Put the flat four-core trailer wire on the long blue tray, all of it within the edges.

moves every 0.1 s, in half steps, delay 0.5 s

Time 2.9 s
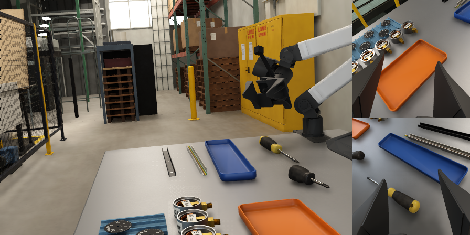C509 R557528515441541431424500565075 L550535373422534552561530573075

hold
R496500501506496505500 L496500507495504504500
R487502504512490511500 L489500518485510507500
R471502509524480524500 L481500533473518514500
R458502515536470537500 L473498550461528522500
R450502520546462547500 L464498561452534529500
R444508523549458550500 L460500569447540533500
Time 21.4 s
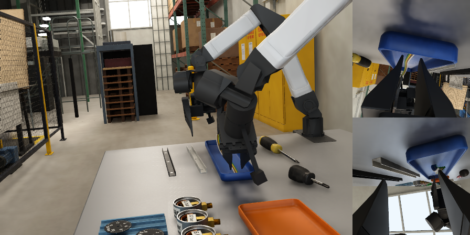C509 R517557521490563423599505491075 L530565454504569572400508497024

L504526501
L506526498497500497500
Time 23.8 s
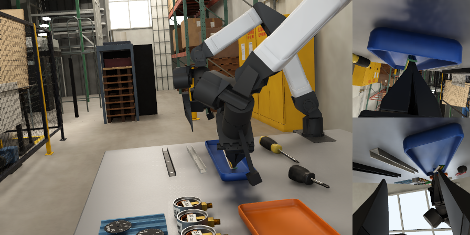C509 R518552521491562422600505492075 L529566456503567574400506499000

hold
hold
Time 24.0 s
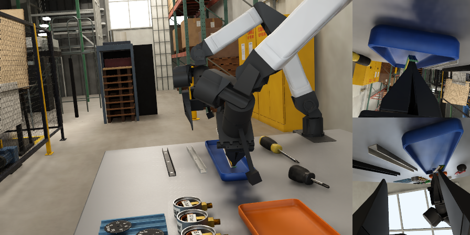C509 R518551521491562422600504492075 L529565455503566575400506499000

hold
hold
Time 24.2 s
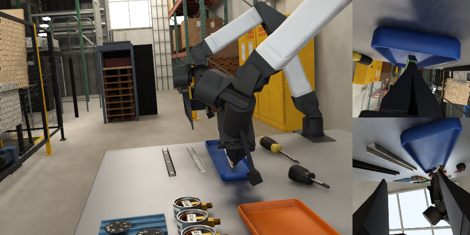C509 R518551520491561422600504492075 L529565455504566575400506499000

hold
hold
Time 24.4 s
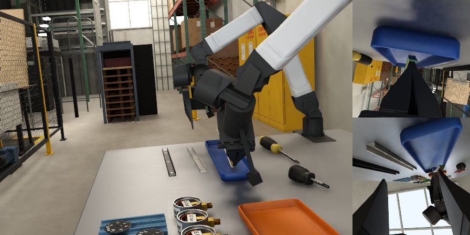C509 R518551520491561422600505492075 L529565455504566575400506499000

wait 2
R492486515500500506500
R490484522494500506500
R490484528491500505500
R490494536492502502500
R492502542492502502500
R491504547494502502500
R489502547497502503500 L507516469
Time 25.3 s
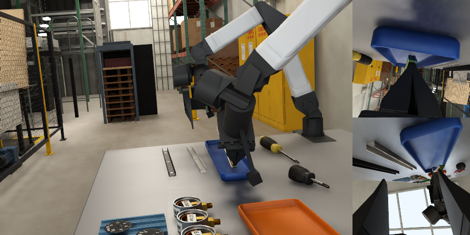C509 R518550520491561421600505492075 L529565455504566575400506499000

R487502548499502504500
R489504545504502505500
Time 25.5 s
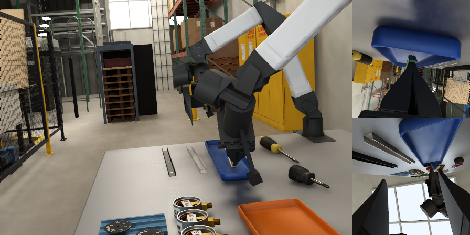C509 R518547521491554417600506493075 L529565455504565576400507500000

hold
hold
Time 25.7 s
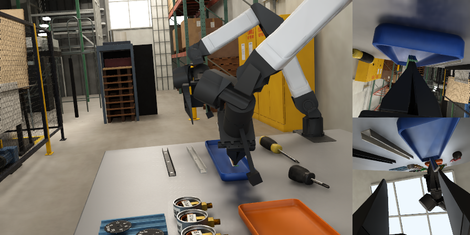C509 R518547522492549413600504493075 L530564456505564577400507501000

hold
hold
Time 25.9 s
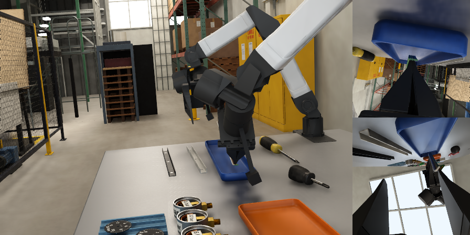C509 R518546523492545411600503493075 L530563456505563578400506502000

hold
hold
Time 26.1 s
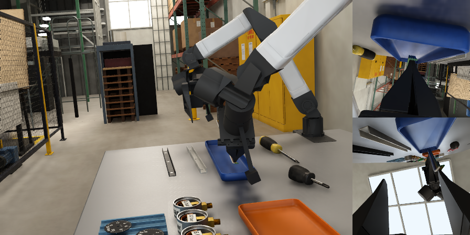C509 R518546524492543410600503493075 L530563457505562578400506502000

hold
R491514538525502505500
R491518540537500505500
R493518540548496506500
R497516539552496507500
R496514541555496508500
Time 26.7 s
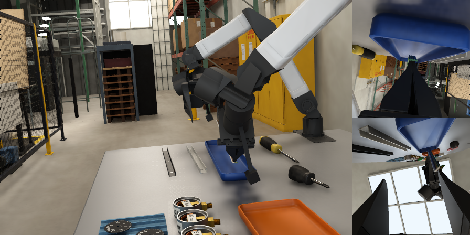C509 R518546524492542410600503493075 L530563457505562578400505502000

R495514545555496508500
R494516550557498508500
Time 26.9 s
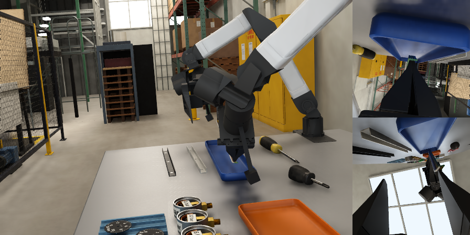C509 R518547524492546411600502492075 L529563457505562579400505502000

R493518552559498509500
R492518555559498509500
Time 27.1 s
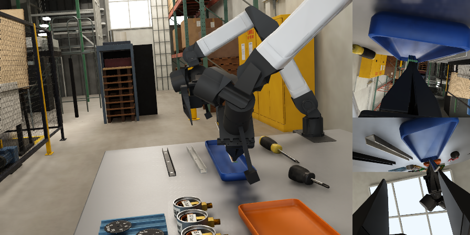C509 R518548524495557418600503495075 L529563457505562579400505502000

R493516559561498509500
R493516561563498508500
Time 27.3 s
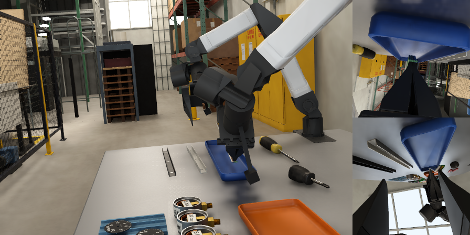C509 R518549524495564423600504497075 L529563457505562579400505502000

R493514565563498508500
R494514569565498507500
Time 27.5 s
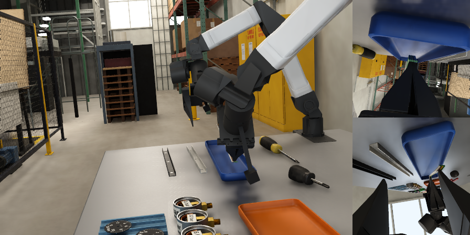C509 R518550523497572430600504499075 L529563457505562579400505502000

R495512573565500507500
R497510574565500507500
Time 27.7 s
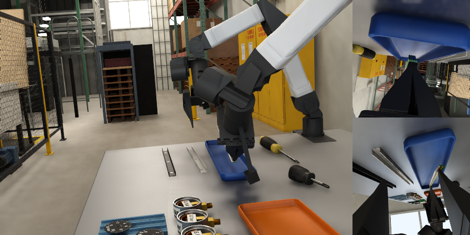C509 R518551523497579439600505502075 L529563457505562579400505502000

R498506576562500506500
R498500576554500505500
